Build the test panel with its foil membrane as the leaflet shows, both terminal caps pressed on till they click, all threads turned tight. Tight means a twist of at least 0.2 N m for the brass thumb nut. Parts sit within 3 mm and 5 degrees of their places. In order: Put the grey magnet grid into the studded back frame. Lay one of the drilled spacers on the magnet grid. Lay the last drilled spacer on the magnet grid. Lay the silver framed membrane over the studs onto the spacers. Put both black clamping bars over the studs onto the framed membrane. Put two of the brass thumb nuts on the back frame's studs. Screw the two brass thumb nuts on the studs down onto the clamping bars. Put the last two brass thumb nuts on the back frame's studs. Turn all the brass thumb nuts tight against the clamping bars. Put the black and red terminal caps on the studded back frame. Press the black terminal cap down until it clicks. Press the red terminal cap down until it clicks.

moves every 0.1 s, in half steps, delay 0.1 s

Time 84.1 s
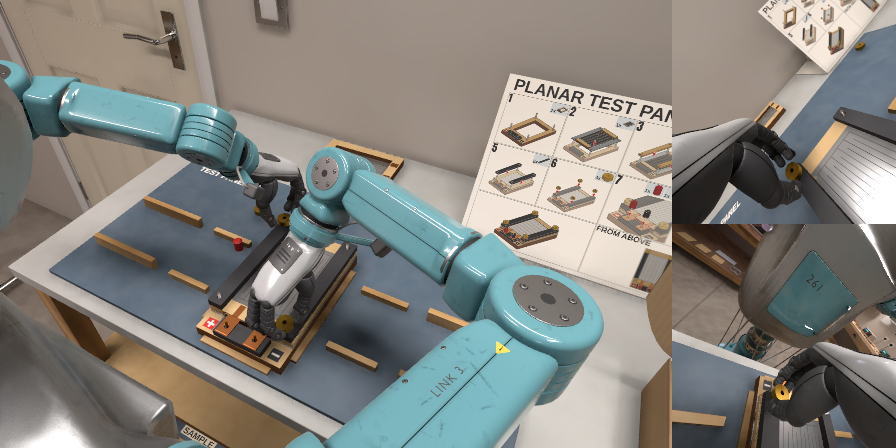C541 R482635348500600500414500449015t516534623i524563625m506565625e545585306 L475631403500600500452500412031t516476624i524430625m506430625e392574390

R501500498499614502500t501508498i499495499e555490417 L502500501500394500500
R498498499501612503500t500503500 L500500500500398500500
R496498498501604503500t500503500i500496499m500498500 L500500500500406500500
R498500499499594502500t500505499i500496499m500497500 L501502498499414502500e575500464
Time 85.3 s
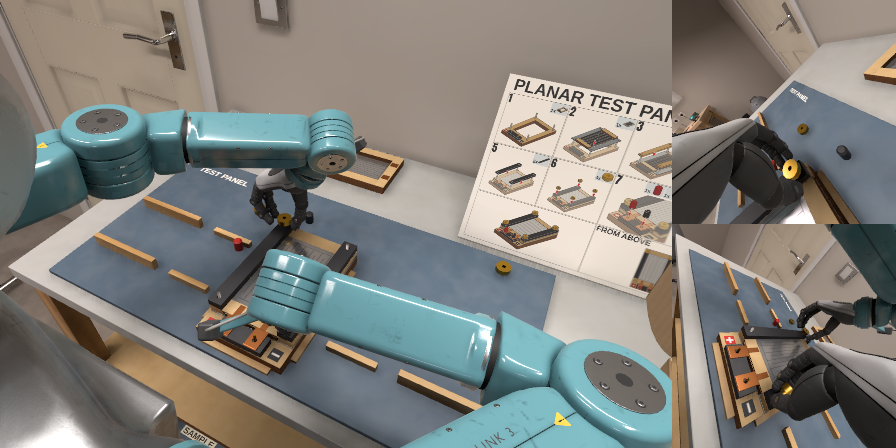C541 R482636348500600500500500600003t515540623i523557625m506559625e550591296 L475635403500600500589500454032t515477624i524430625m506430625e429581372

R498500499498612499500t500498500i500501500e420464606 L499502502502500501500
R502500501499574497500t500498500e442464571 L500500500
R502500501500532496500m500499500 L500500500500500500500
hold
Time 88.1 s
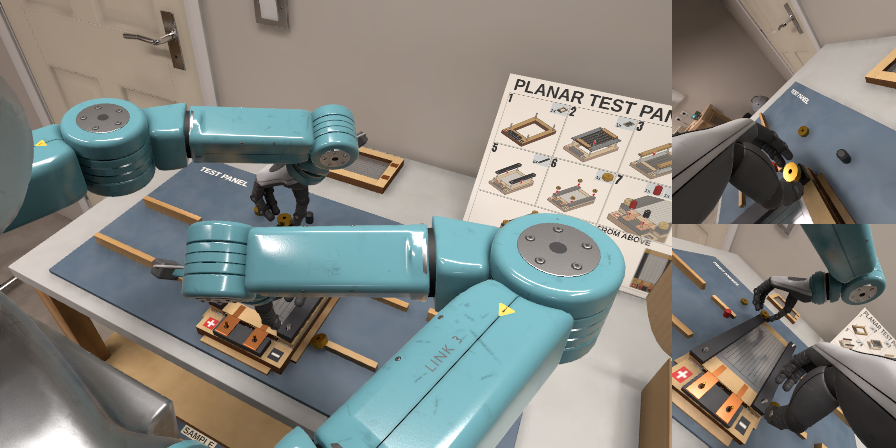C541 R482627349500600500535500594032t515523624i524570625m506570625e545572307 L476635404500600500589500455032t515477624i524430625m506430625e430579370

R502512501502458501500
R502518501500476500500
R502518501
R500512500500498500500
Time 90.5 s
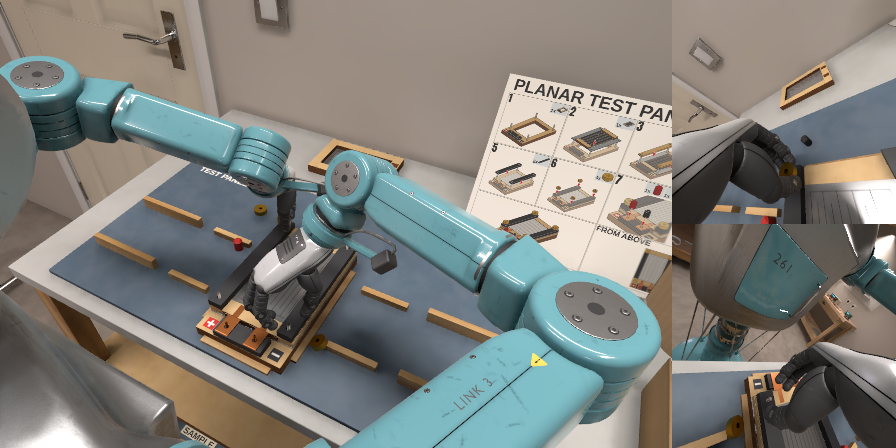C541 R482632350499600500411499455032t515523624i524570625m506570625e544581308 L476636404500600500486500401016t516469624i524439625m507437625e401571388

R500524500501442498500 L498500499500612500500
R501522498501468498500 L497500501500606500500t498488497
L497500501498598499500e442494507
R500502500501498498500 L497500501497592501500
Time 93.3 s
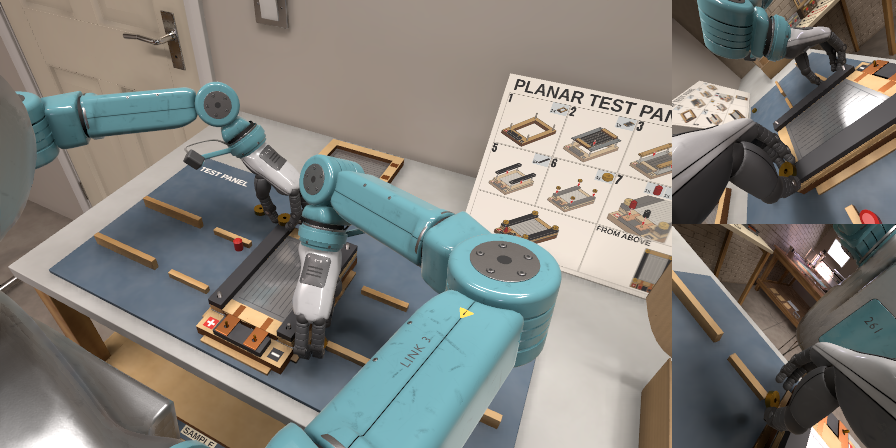C541 R493644349500600500470500405036t515522624i524572625m506572625e535583317 L475636404500600500406500533017t515469624i524439625m507436625e387585390

R497516497
R495510491
R493506486
R492502483
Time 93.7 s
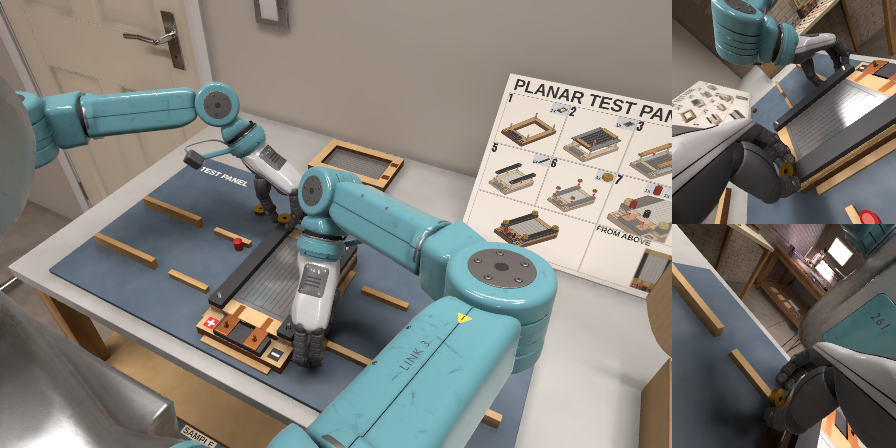C541 R492647347500600500470500405036t515522624i524572625m506572625e536585317 L475636404500600500406500533017t515469624i524439625m507436625e387585390

R492500483
R492500483
R495500487
R495500491
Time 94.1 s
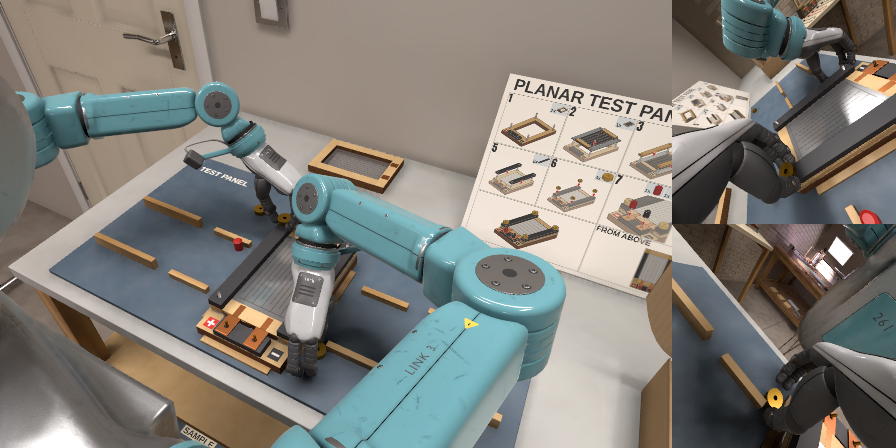C541 R491647344500600500470500405036t515521624i524572625m506572625e537585315 L475636404500600500406500533017t515469624i524439625m507436625e387585390

hold
hold
hold
R503502503
R506502507 Lt499488496i499504499
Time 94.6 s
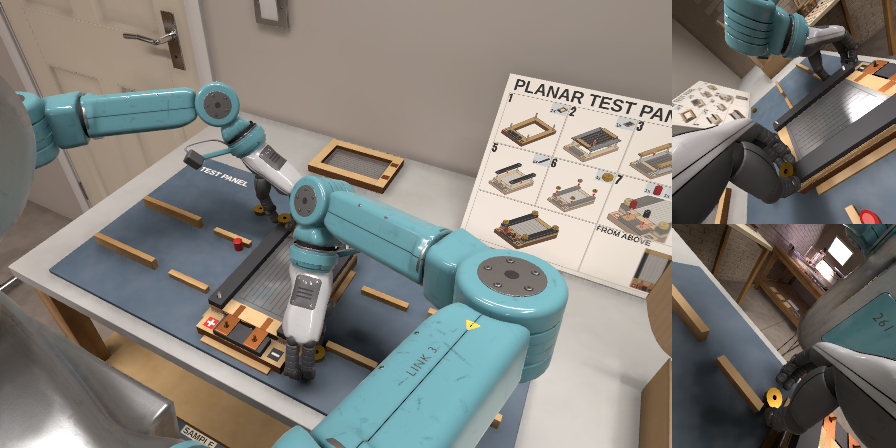C541 R490647343500600500470500405036t515521624i524572625m506572625e537585315 L475636404500600500406500533017t515469624i524439625m507436625e387585390

R508502508
R508502508
hold
hold
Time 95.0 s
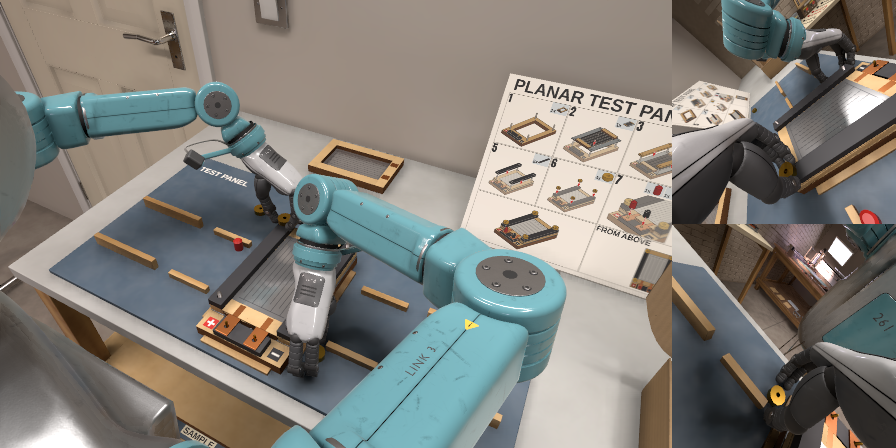C541 R492647345500600500470500405036t515521624i524573625m506572625e537586315 L475636404500600500406500533017t515469624i524439625m507436625e387585390

hold
Rt500506500i500495500m500495500
Rt500511500i500489500m500489500
Rt500511500i500488500m500489500
R502502501t501505499i500497499m500497499
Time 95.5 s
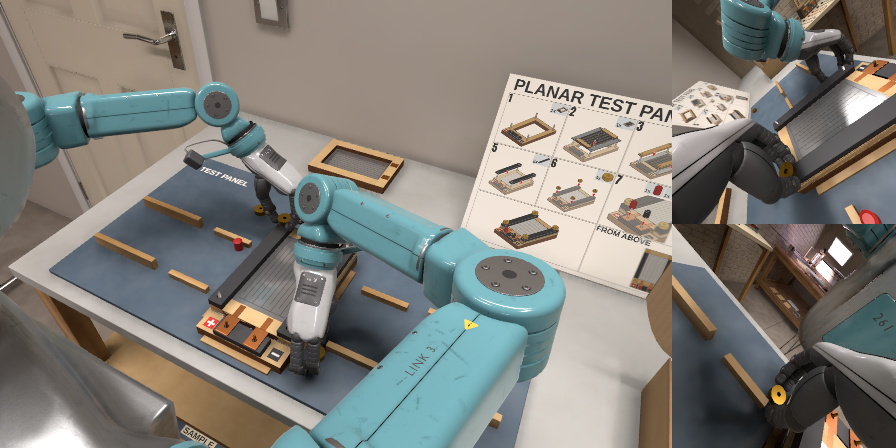C541 R492647345500600500470500405027t515526624i524569625m506567625e537586316 L475636404500600500406500533017t515469624i524439625m507436625e387585390

Rt501511497i499495498m500496498
Rt502517494i499493497m499494496
hold
Rt501509498i499494499m500496499
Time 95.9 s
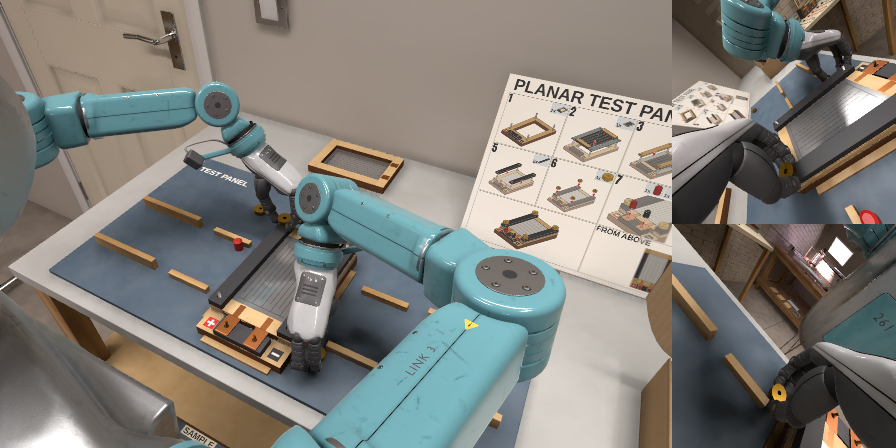C541 R492647345500600500470500405016t515532623i524565625m506563624e537586315 L475636404500600500406500533017t515469624i524439625m507436625e387585390

R500494500e499490502
R500484500e502484501
R500464500t501510497e503478499
R500444500e505472498
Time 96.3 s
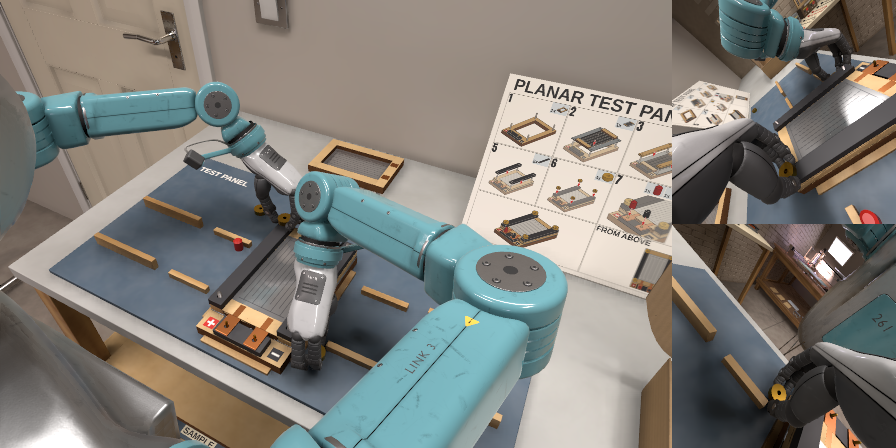C541 R492645345500600500470500405017t515532624i524565625m506563625e537583315 L475636404500600500406500533017t515469624i524439625m507436625e387585390

R497434503500508500500e505468498
R489440506497518501500e503472497
R477454512499534502500e503480497
R467474516500550500500e504490495
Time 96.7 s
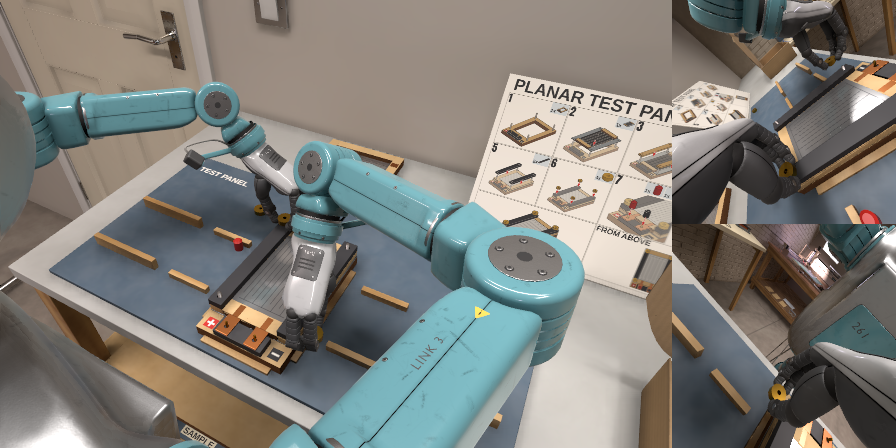C541 R491634345500600500464500407017t515532624i524565625m506563625e538578315 L475636404500600500406500533017t515469624i524439625m507436625e387585390

R464492517500556500500e508500492
R469502517500552500500i499493498m500495498e508502492
R477508512499538502500m500496498
R487512505499520502500
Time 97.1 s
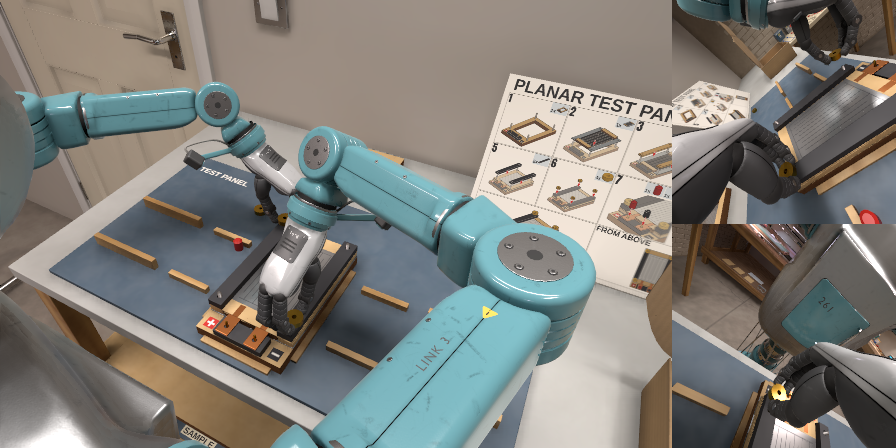C541 R483631349501600500431500428017t515532624i524565625m507563625e539577314 L475636404500600500406500533017t515469624i524439625m507436625e387585390

R495512502500508500500i499494498
hold
hold
hold
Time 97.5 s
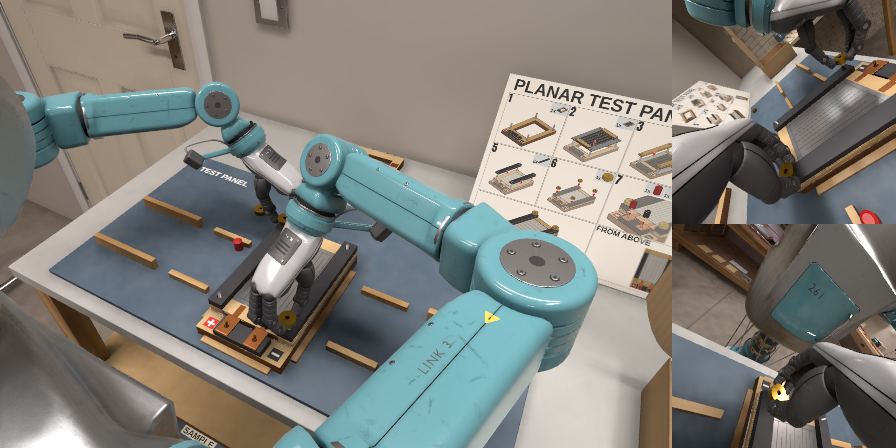C541 R482632349500600500426500432017t515532624i524565625m507562624e540578314 L475636404500600500406500533017t515469624i524439625m507436625e387585390

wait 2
R501504503 L501498503500498500500t500494499i500502500m499504499
R500508504 L503496503500492500500t500501500i500501500m500501500
R500512504 L503488503500470500500i500499500m500499500
R499512502 L501478503500444500500t499501500i500498500m500498500
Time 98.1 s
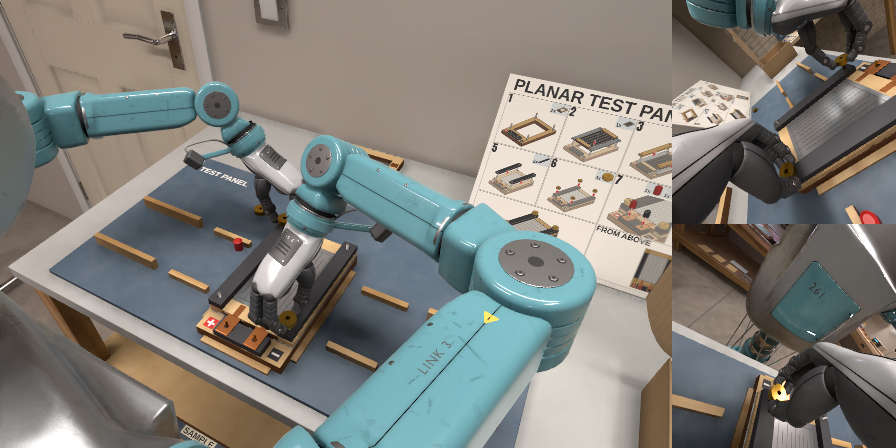C541 R482633350500600500426500432017t515532624i524565625m507562624e539579314 L476635404500600500404500529019t516471624i524439625m507436625e385584391

R500510500 L500478500500428500500t500501500i500498500m500497500
R500508500 L501486498498420499500t500502500i500498500m500497500
R500506500502510501500 L501494498498416499500t500504500i500493500m500496500
R500504500502524501500 L501498498498414499500t500504500
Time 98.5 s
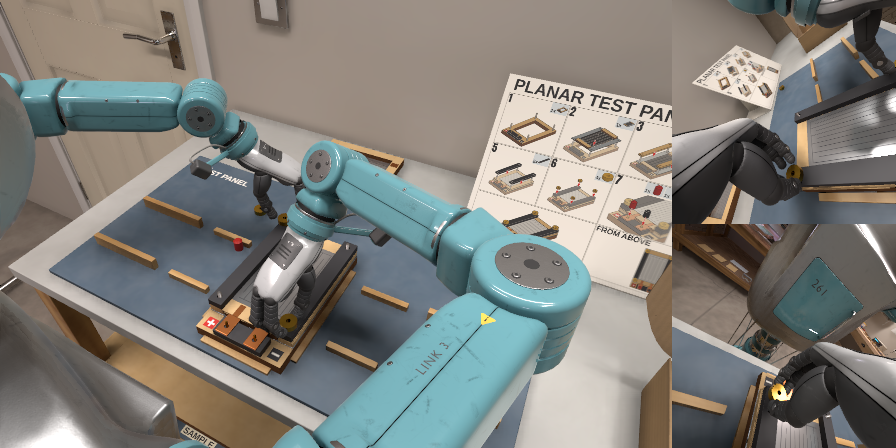C541 R482635350500600500426500433017t515532624i524564625m507562624e540580313 L476632404500600500402500478024t515473624i524436626m507432625e381576391

R501504498500542500500t500512496i499493498 L503500499498412499500t500503500
R503504499500574500500t501514496m499495499e543494449 L504500502500404500500
R503504499500600500500t501516495i499492498 L503500503500398500500
R503502499500614500500t502515495m500494498e556480418 L502498501500396500500
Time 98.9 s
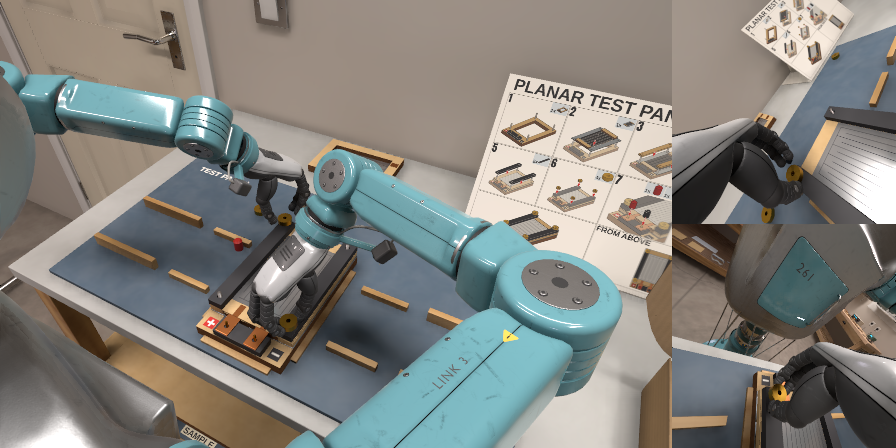C541 R482635350501600500406501467016t514532623i524564625m506562625e548579304 L476632404500600500436500423031t515476624i524430626m507430626e389574390

R501504498499612502500i498491498e543466427 L500500500500398500500
R501504498501598503500 L499500502500410500500
R501502498501584503500e514456463 L500500500500424500500
R501502498499578502500 L500502500500430500500
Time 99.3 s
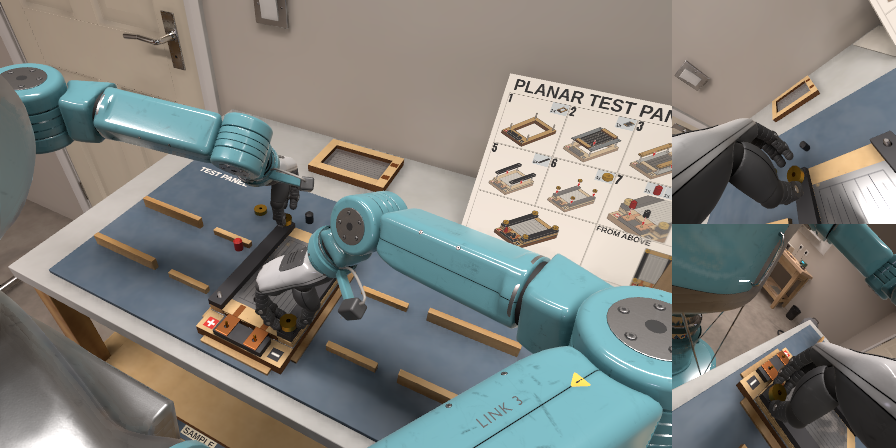C541 R483635350501600500408501539016t513532623i524564625m507562624e554571292 L476631404501600500498500400031t515476624i524430626m507430626e404576387

R499504497499574502500t504516495e501464487 L502502501499434502500
R499504497500570500500 L502502501499436502500
R499504497500570500500 L500502500500438500500e554496472
R497504497500580500500 L499504502502430501500e558488464
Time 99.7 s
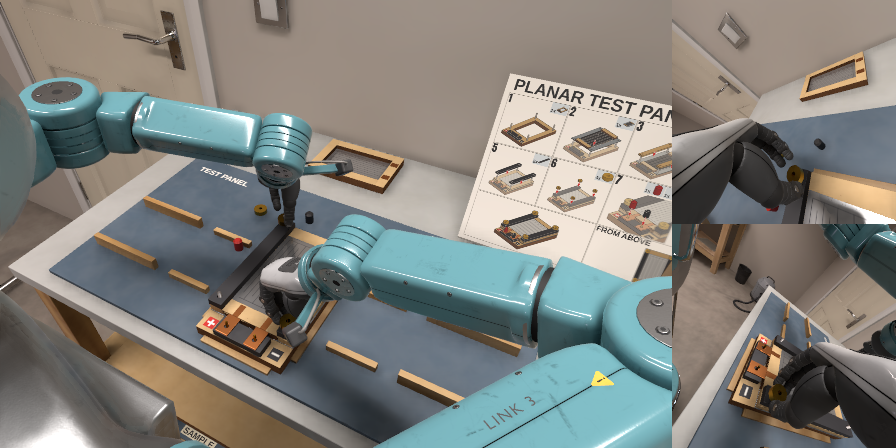C541 R483635349501600500434501576016t513532623i524564625m507562624e554566290 L476631404500600500539500408031t515476624i524430626m507430626e413578383

R497504497500594500500 L501504503502420501500
R496504498502606501500 L502512501500426500500
R496502498502614501500e446526592 L500522500500444500500
R496502500500616500500 L497522501500464500500
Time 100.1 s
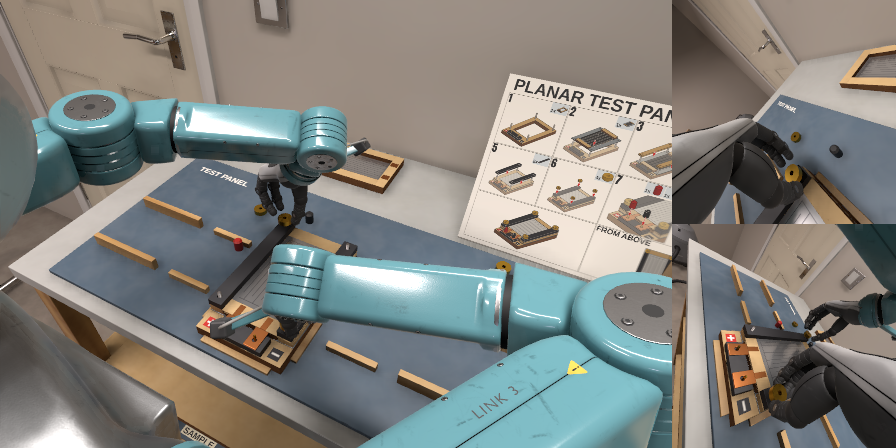C541 R483636349500600500493501600016t513532623i524563625m507562624e551572298 L476633405500600500580500440031t515476624i524430626m507430626e426578374

R496504500500616500500e415514602
R496502500500592500500e426496578 L499504502
R497502501501548498500
Rt506516495
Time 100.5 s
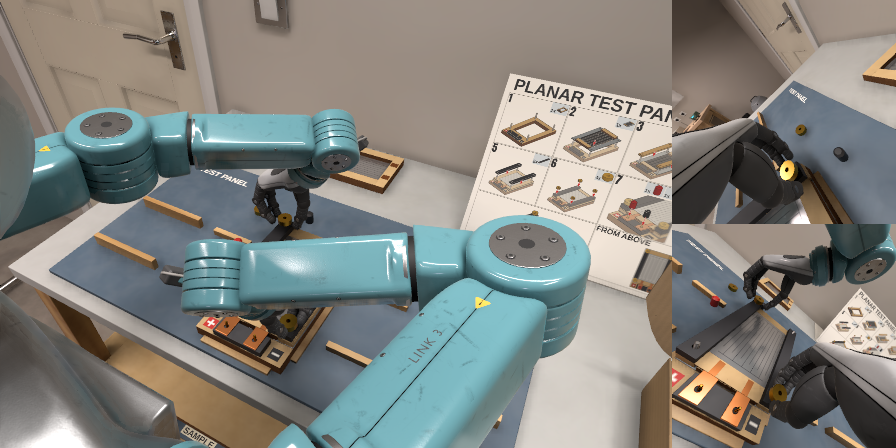C541 R482635349500600500567500574016t513532623i524563625m507562625e535574317 L476636405500600500589500454031t515476624i524430626m507430626e430581371

hold
hold
hold
hold
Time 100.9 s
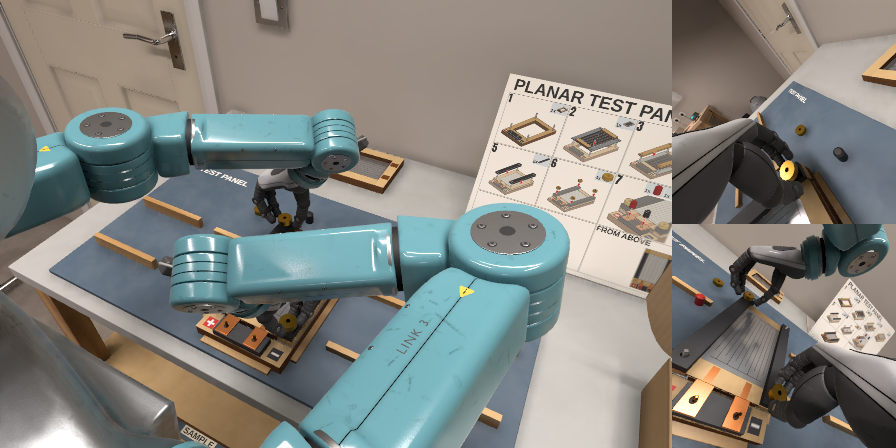C541 R482635349500600500568500573016t514532623i524564625m507562625e535574318 L476636405500600500589500454031t515476624i524430626m507430626e430581371

R499502502500498500500t502508498i499496499m500497499e497490501 L500500500500502500500t500495500i500506500m500506500
R498498504500492500500t499500500i500499500m500499500e503480497 L500500500500504500500
R498488504500470500500t500499500i500501500m500501500e520472480 L499500502500508500500t500495500i500506500m500506500
R499480502500446500500t500499500i500502500m500502500e543470458 L499500502500512500500t500496500i500505500m500505500
